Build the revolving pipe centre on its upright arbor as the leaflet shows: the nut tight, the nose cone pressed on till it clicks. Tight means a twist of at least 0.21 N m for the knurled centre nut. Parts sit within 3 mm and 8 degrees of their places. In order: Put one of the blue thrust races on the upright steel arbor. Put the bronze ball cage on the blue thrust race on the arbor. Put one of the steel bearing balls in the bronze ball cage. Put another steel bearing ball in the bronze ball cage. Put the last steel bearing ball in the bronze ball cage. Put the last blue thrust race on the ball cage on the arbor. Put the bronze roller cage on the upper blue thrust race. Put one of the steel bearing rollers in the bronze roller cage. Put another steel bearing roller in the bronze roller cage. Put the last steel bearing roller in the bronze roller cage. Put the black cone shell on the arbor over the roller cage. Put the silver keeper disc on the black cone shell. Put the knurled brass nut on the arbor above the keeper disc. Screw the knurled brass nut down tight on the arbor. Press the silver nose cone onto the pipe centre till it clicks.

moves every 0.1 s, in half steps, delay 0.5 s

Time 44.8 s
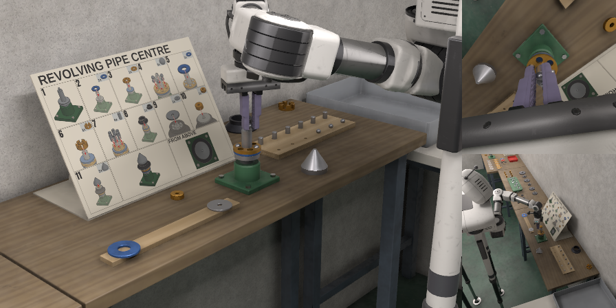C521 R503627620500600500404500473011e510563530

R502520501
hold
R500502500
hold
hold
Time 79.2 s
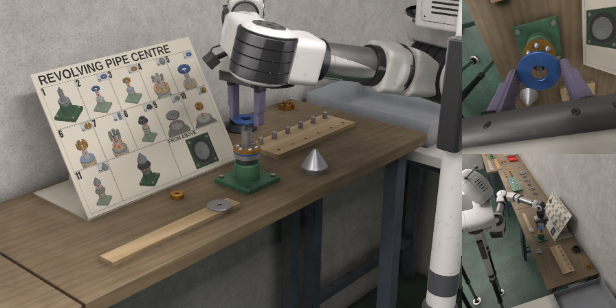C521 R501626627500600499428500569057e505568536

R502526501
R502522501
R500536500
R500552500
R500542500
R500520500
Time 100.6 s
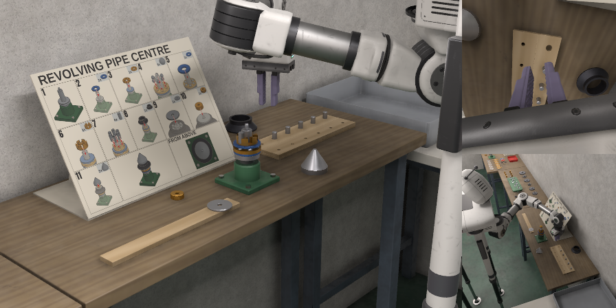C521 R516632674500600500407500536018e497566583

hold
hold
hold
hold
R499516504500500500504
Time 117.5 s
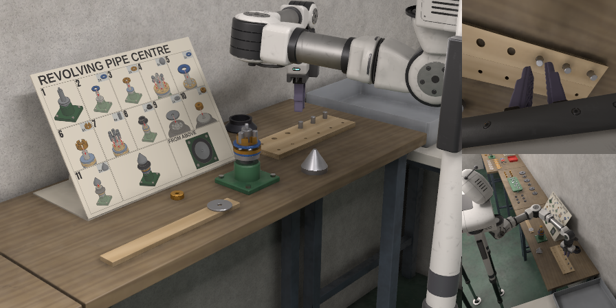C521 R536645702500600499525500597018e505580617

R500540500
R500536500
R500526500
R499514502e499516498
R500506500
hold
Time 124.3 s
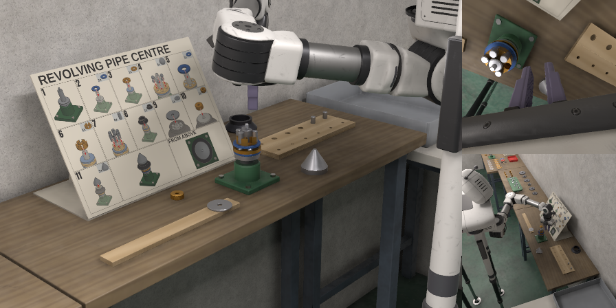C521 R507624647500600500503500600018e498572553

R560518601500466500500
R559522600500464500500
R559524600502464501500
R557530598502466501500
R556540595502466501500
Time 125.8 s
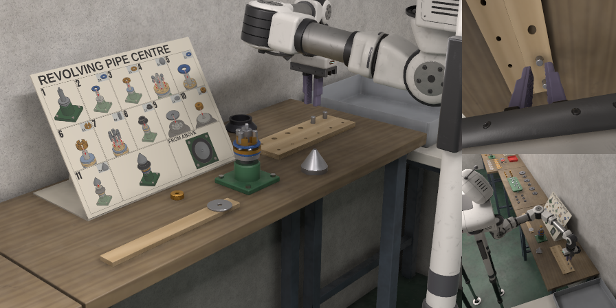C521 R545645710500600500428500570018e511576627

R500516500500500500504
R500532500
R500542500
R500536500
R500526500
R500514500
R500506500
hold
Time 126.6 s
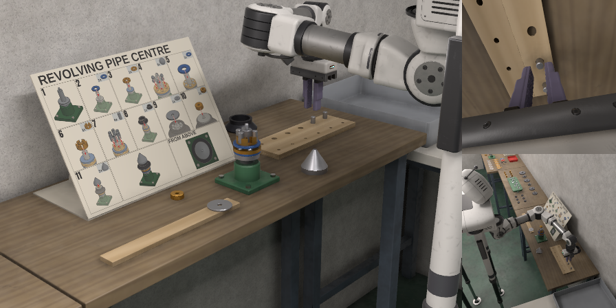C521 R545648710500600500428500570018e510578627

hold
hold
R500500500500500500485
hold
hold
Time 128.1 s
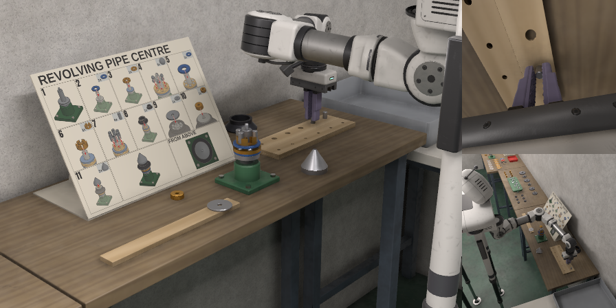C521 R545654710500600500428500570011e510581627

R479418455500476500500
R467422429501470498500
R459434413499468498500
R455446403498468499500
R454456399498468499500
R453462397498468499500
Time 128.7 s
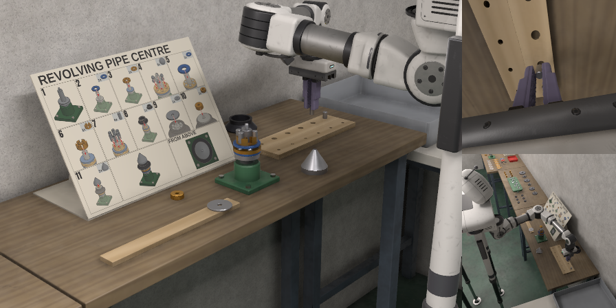C521 R542642706500600500422499562011e508574622

R451468396498468499500
R451472394500466500500
R451476394500466500500
R449478394498468499500
R449482394498468499500
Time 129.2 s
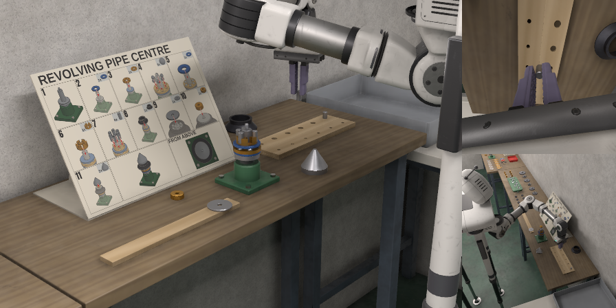C521 R531628682500600500407500538011e499564596

R450484392498468499500
R452486392501468498500
R450490392500468500500
R449494394498468499500e537506390
R454504405498470499500
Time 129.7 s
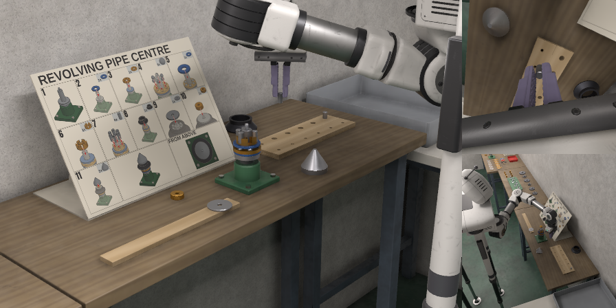C521 R518622655500600500400500509011e499559566

R466516425500474500500
R478522451500482500500
R491520479
R499512498498498499500
R499506502
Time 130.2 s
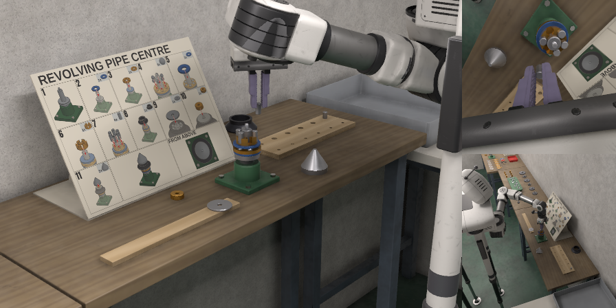C521 R505620628500600500402500481011e508559536

hold
hold
hold
R500506500
R500514500
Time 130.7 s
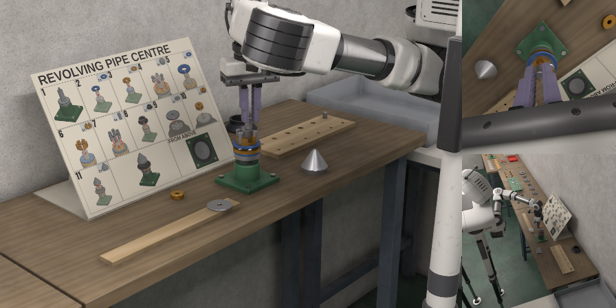C521 R503624622500600500404500473011e510561531

R502520501
R501522502
R499518502
R500514500
R500510500
R500510500
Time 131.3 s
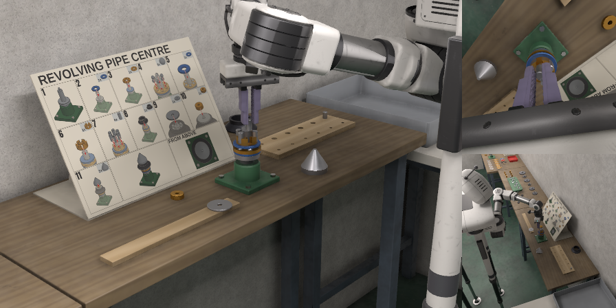C521 R503625621500600500404500473011e510561531

hold
hold
R500500500
hold
R500500500500500500514
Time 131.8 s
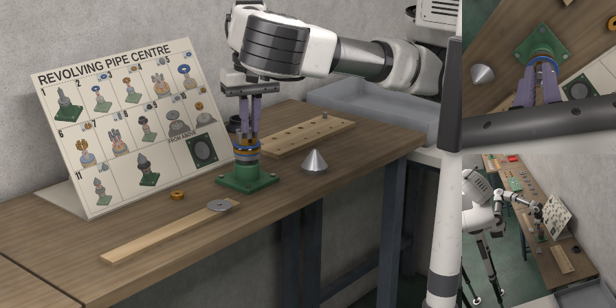C521 R503630622500600500404500473011e509563531

R500500500500500500507
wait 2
R501496502
R506478510500502500500
R512460526500504500500
R528464557500508500500
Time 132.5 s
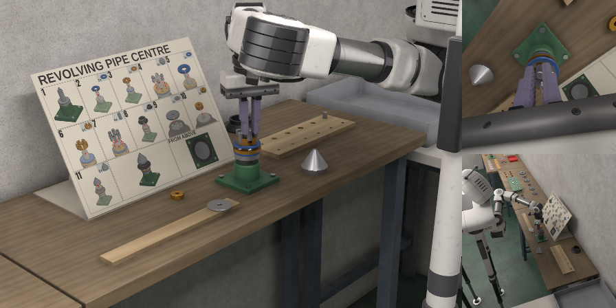C521 R503630622500600500404500473013e509563531

R544482586500512500500
R554496603500516500500
R555500605500516500500
R555502605500514500500
R555504605502514501500
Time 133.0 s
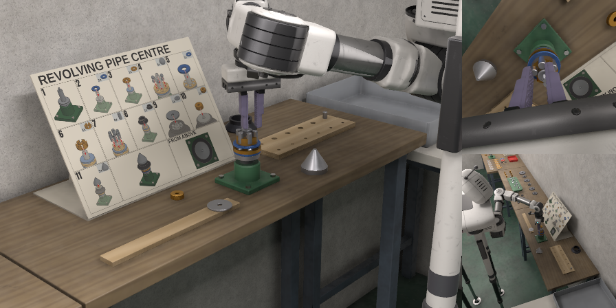C521 R504625625500600500403500475018e507560537

R555506605502516501500
R555508605502516501500
R553510605500514500500
R553512605500514500500
R553514605502516501500
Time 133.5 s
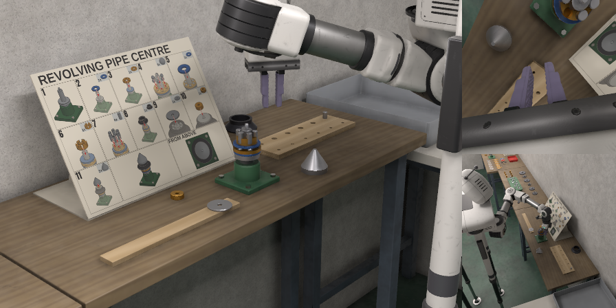C521 R518624651500600499401500487018e499558566

R553516605502516501500
R554518603502516501500
R554522603500516500500
R552528602502516501500
R550534600502514501500
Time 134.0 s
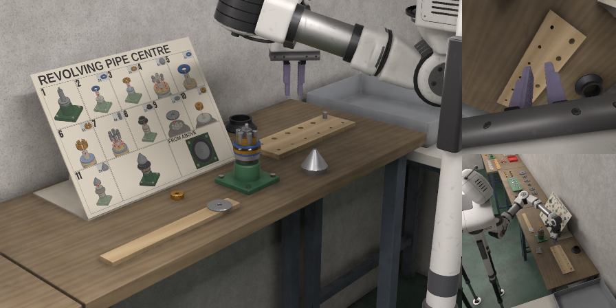C521 R532626679500600499400500501018e501560597

R548544593502514501500
R542552583500514500500
R527554557502512501500
R513548528502508501500
R500530508
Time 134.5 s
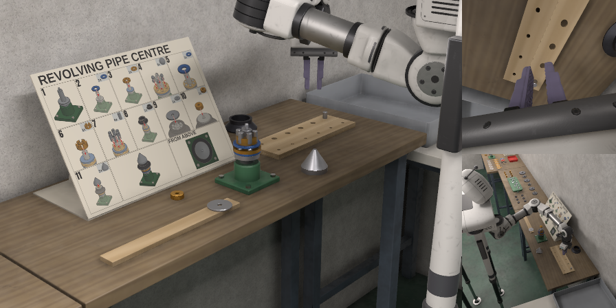C521 R546632705500600500401500515018e511567625

hold
hold
hold
hold
R501516502500500500504
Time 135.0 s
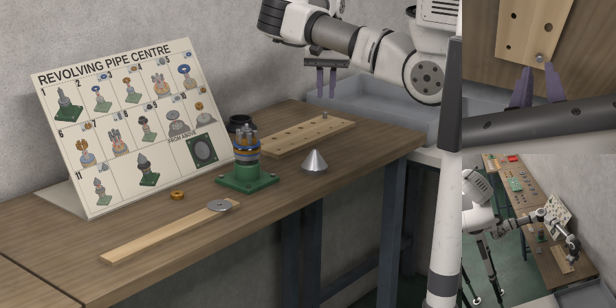C521 R554644720500600499403500525018e520575637

R503532505
R503540505
R501536504
R499526502
R500516500
hold
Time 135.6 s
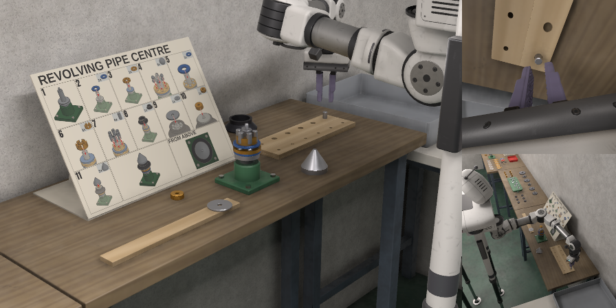C521 R554647720500600500403500525018e520577638

hold
hold
R500500500500500500485
hold
hold
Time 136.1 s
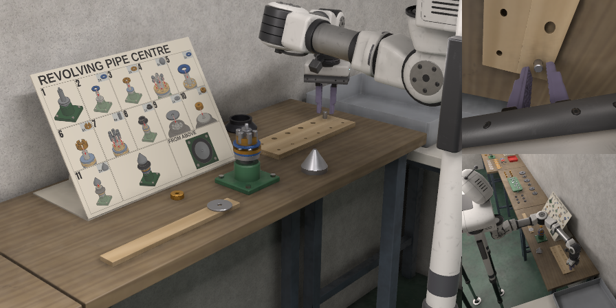C521 R555654721500600500403500525022e520580638

hold
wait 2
R499484498
R497456495500504500500
R487430478501508498500
R473420454501512498500
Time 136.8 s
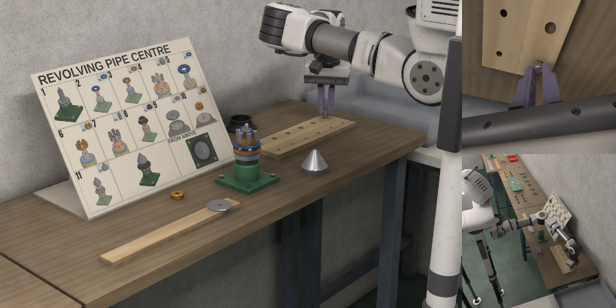C521 R555654721500600500403500525011e520580638

R459426427500514500500
R454438414498516499500
R450450406498516499500
R447458401498516499500
R446464399498514499500e455482395
R446468399498514499500
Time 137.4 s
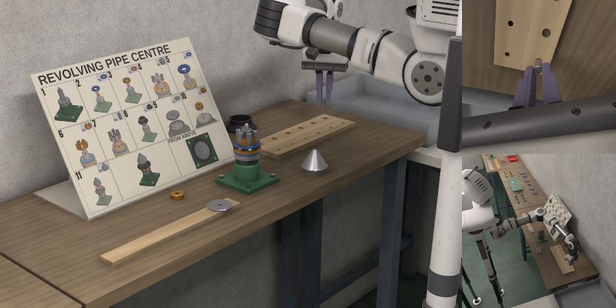C521 R551640715500600501405500531011e513570629

R444474398498516499500
R444476397500516500500
R444478397500516500500
R444480397498516499500
R444484397498516499500
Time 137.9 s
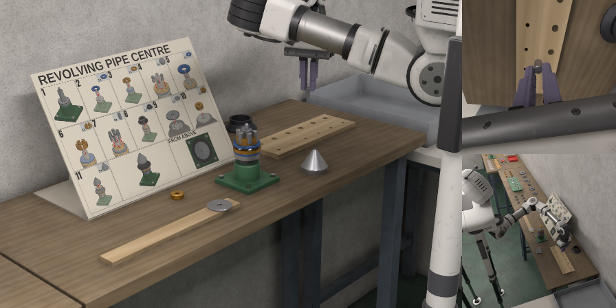C521 R538628690500600501410500543011e502564603

R442486396498516499500
R442488396498516499500
R442490396498516499500
R446496399500514500500
R450502406500514500500
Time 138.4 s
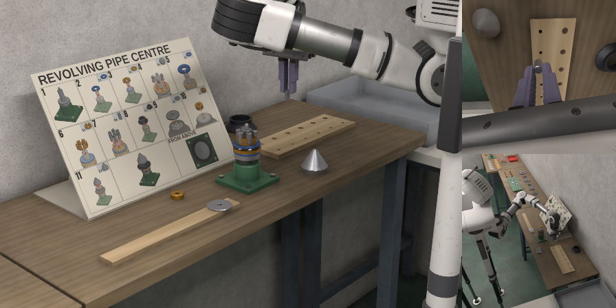C521 R524623666500600501416500555011e498562579

R464512431498510499500
R482520466498506501500
R495522495
hold
hold
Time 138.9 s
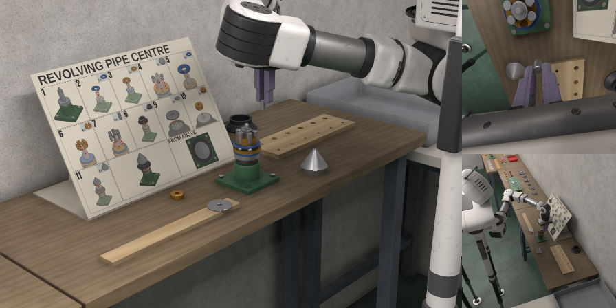C521 R509620637500600501425500567011e502565544

hold
hold
hold
R500508500
R500514500
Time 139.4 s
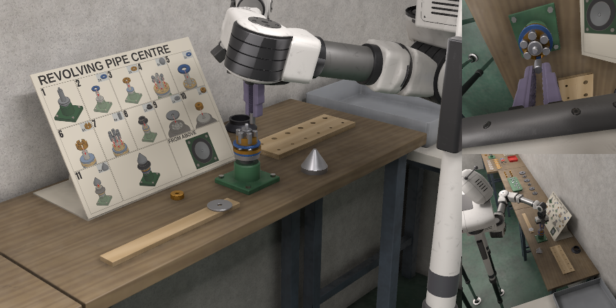C521 R505624631500600500428500570011e503567540

R500520500
R500522500
R500518500
R500514500
R500510500
R500510500
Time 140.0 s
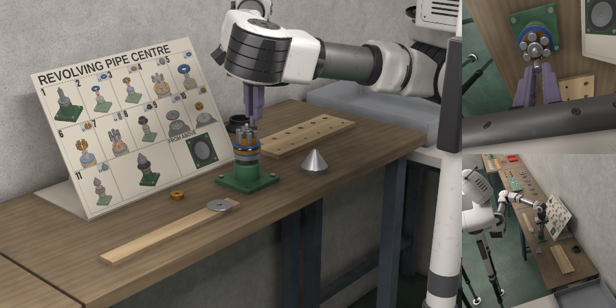C521 R505626631500600500428500570011e503568540

hold
R500506500
hold
hold
R500500500501500498515
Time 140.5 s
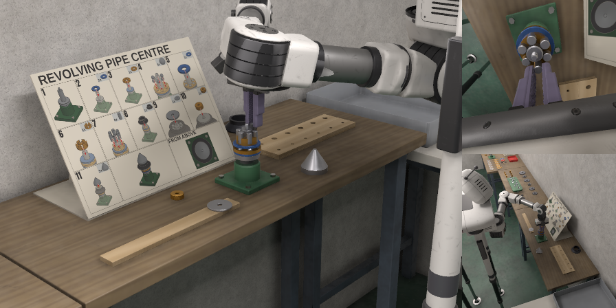C521 R505629631500600500428500570011e503570540

R500500500501500498507
hold
hold
hold
hold
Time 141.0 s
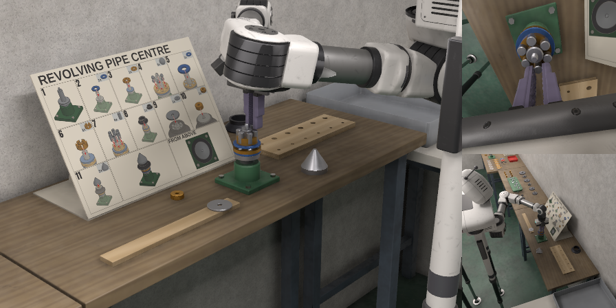C521 R505630631500600500428500570011e503570540

R500496500
R500484500
R498472499
R500476500
R500490500
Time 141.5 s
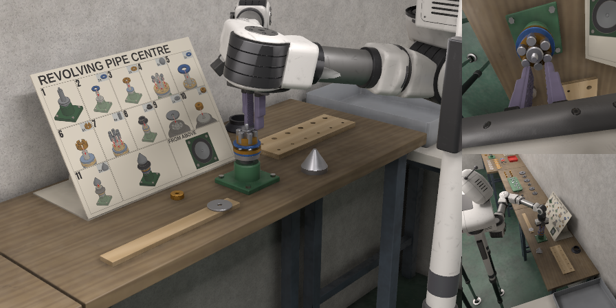C521 R505630631501600500428501570018e503571540

hold
hold
hold
R497492526497512503540
R496486555497526505540
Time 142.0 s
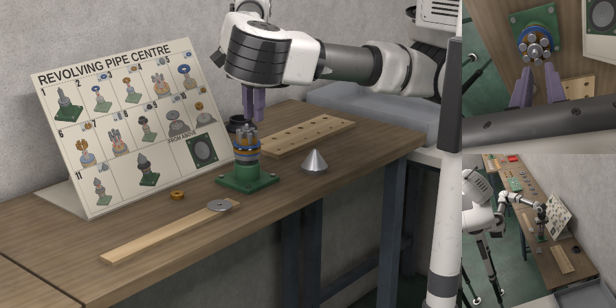C521 R505626631501600500428500570018e503568540

R494488579494536507540
R493494589494538507540
R492500595496540509540
R492504595498542508527
R492508595498542508500
R494510595498540508500
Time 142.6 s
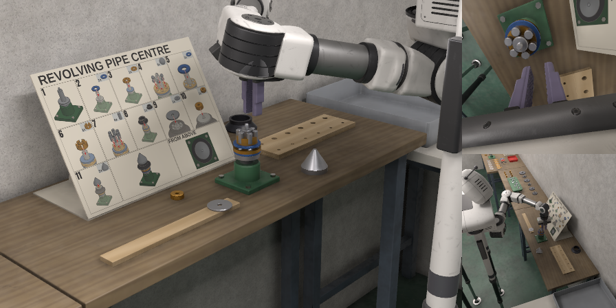C521 R504624638498600498437500578025e501567546

R492512595497540510500
R492514595499540510500
R492516595499540510500
R494520595500542508500
R494524595500542506500
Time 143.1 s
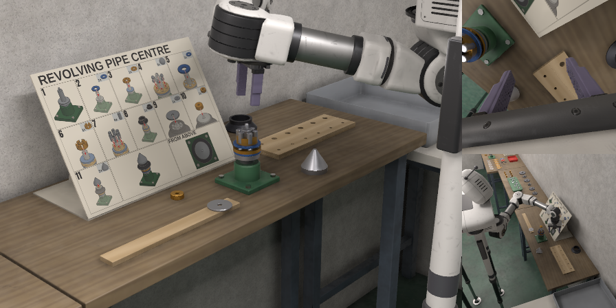C521 R502625665490599497472500596073e496567576

R492528593503540505500
R493534589503540503500
R494542585501540502500
R497554576501540502500
R496562561502538501500
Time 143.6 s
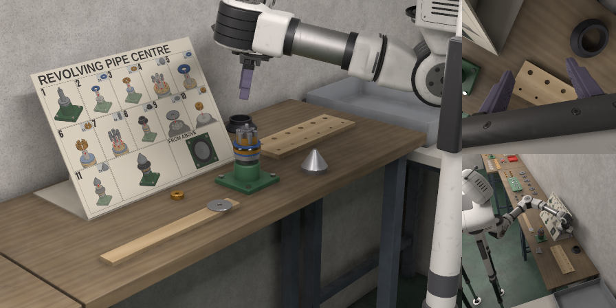C521 R501630689483598500508501600073e499570599

R497554536502528501500
R498540516500518500500
R499522502
hold
hold
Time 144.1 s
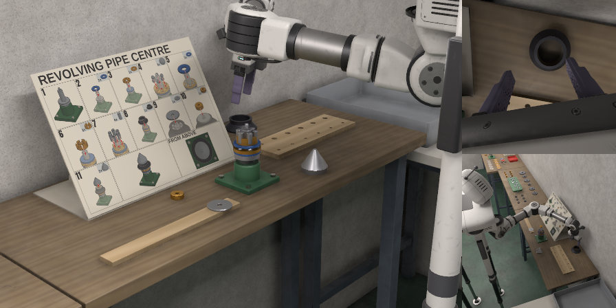C521 R500641710483598508542500591073e503578615

R500500500
hold
hold
R501514502
R501526504
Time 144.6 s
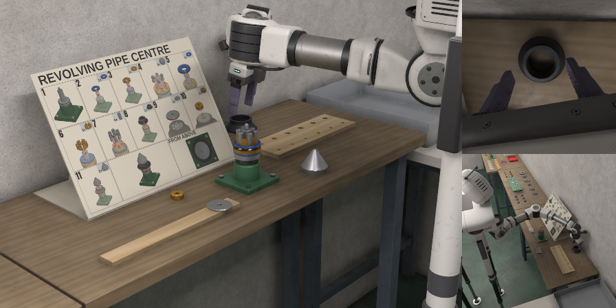C521 R499647712484598509549500587073e504581616

R501534504
R499532502
R500524500
R500512500
R500504500
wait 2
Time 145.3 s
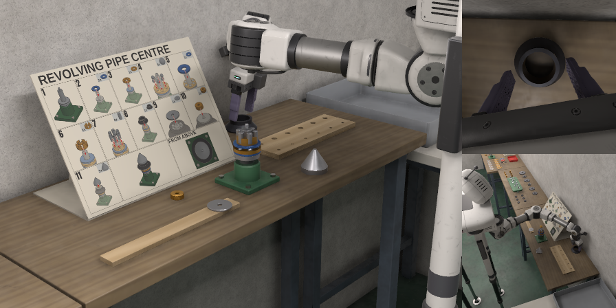C521 R499653713484598509549500587073e504584617

R500500500500500500478
hold
hold
hold
hold
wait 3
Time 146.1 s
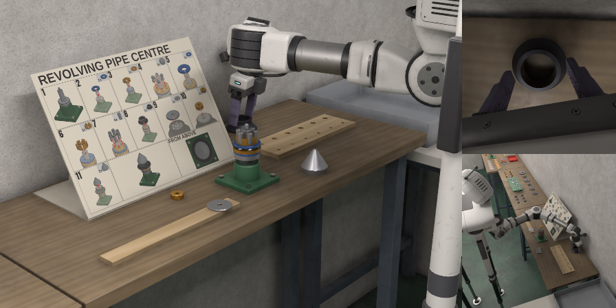C521 R499654713483598509549500587072e504585617

R501484498502500501490
R500456494e494484490
R499426479
R502408453
R500410428500490500500
R499422409500474500500
R502438399500462500500
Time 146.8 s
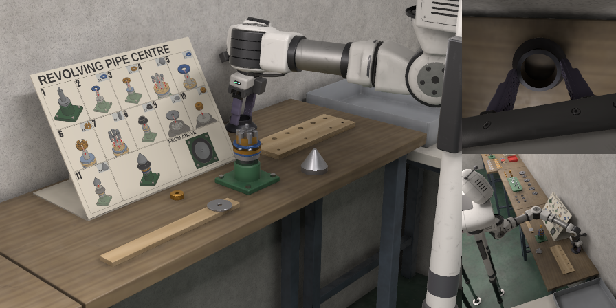C521 R500654712483598509549500587059e504585617

R503448395500458500500
R502456391498458499500
R502460389499460498500
R503464387500460500500
R503468385500458500500
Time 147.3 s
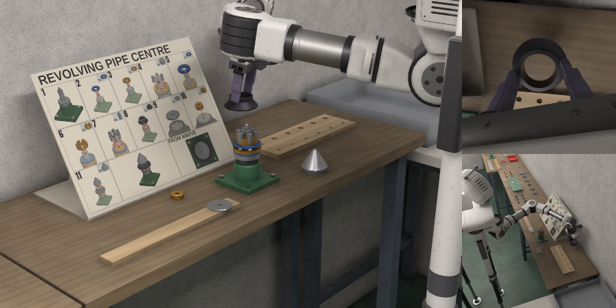C521 R500634699482598509542500591059e499574603

R501474385500458500500
R503478385499458498500
R504482383499458498500e516488399
R504484383500458500500
R504490389500460500500
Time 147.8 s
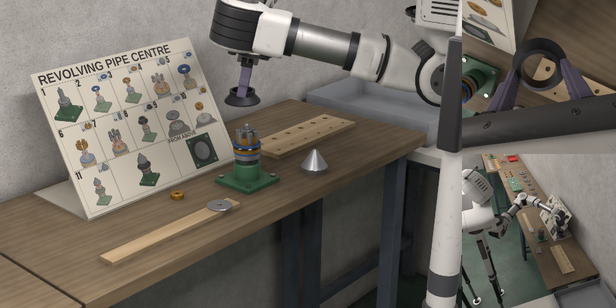C521 R500623668480598501504500600059e497563575

R503498402500464500500
R502506430498474499500
R501510465498486499500
R501508490
R500504500500498500500
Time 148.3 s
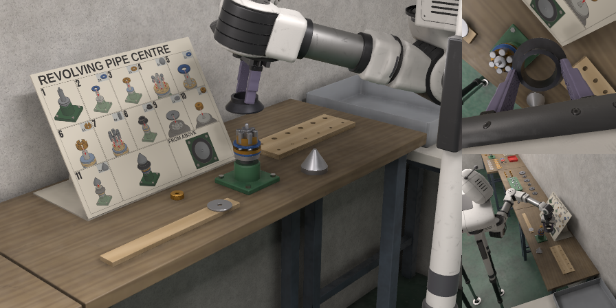C521 R501618639482598494468499595059e502560549

hold
hold
hold
R500512500
R501524498
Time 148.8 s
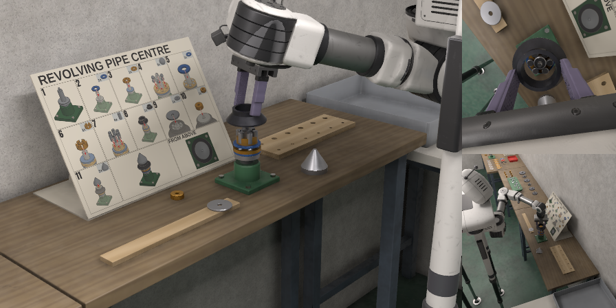C521 R501620627483598491454500589059e505560541

R502526499
R502520501
R502522501
R500528500
R500524500
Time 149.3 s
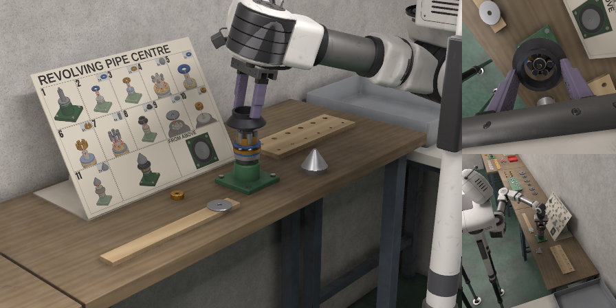C521 R501622627483598491453500588059e505561541

R502516501
R501508498
R501504498
hold
hold
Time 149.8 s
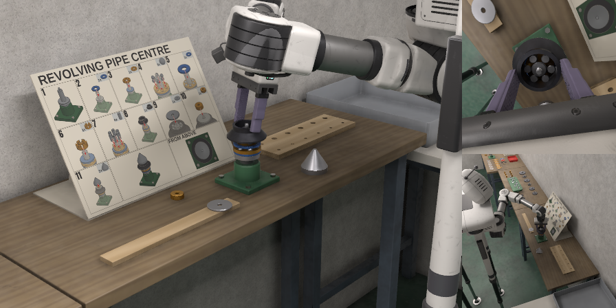C521 R501630627483598491453500588059e503564542

R500498500500500500514
R500502500500500500510
hold
hold
hold
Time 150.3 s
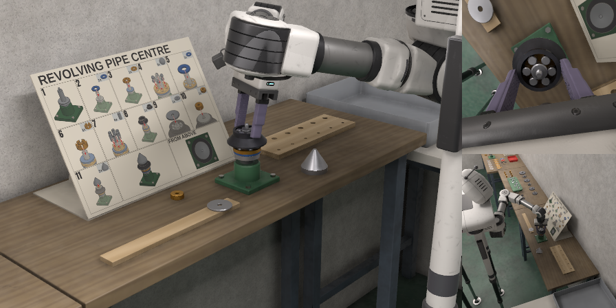C521 R501632627483598491453500588059e503565542

R500500500
hold
R500480500502500499500
R499454498503498495500
R487446472504494493500
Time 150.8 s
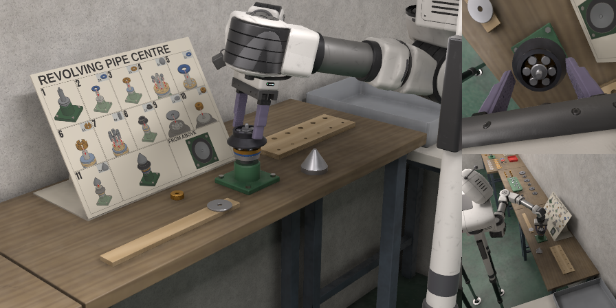C521 R501632627483598491453500588073e503565542

R472460433504486493500
R459488404504482493500
R455514397504480493500
R457540402504482493500
R462558409503482495500
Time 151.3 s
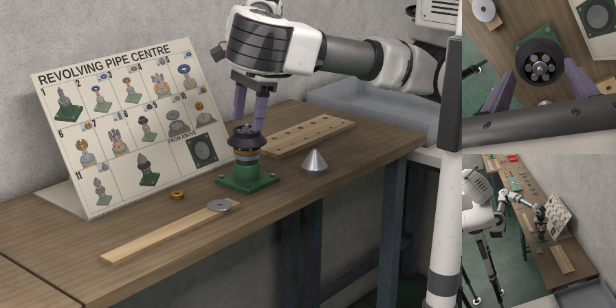C521 R500625625486599492452500587069e505563538

R468578425505480495500e540558440
R475592444505480495500
R486590467506484493500
R496572484504490493500
R501544496503494495500
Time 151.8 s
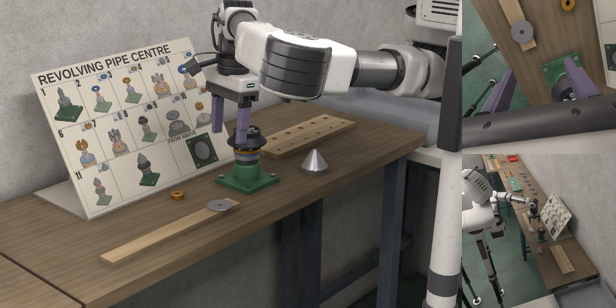C521 R490630600494600495438500578069e518570516

R500520500503496497500
hold
R500500500502500501500
hold
hold
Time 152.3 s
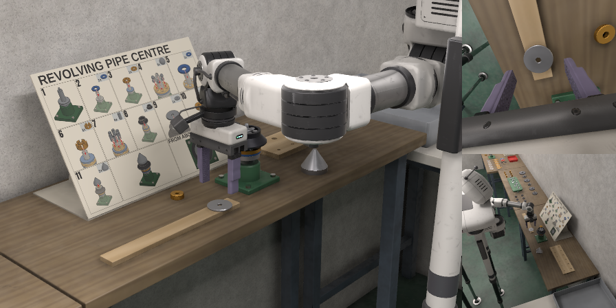C521 R486649592500600499429501570069e522583510

R502502501500500500496
R502514501
R502526499
R500534500
R500534500
